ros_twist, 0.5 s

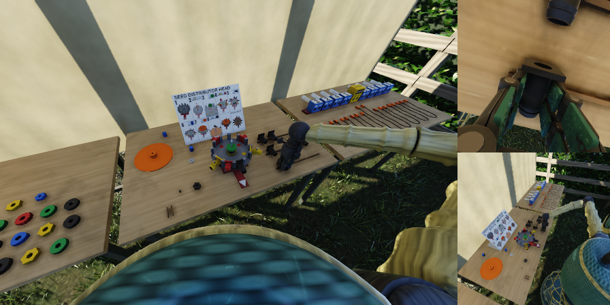R 614 -341 834, 0 0 -100, 31 -95 0, 27. Base. Head -4 48. Camera 129 -6 1492, 67 -4 -74, -6 -100 0

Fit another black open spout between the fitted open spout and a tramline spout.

twist: {linear: {x: -0.001, y: 0.017, z: 0.053}, angular: {x: 0.00, y: 0.00, z: 0.05}}
gripper: {position: 0.017}
cmd_vel: {linear: {x: 0.000, y: 0.000}, angular: {z: 0.000}}
head: {pan: 0.00, tilt: 0.00}
